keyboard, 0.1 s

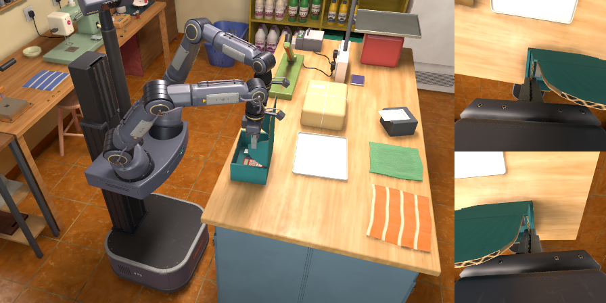R 82 900 1085, 0 100 0, -21 0 -98, 2. L 120 900 1274, 0 100 0, -18 0 -98, 2. Base. Camera 1938, -1 65 76, 100 2 0

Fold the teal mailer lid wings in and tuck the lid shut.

R> a4 f2 l2 L> a4 f3 w1 l2
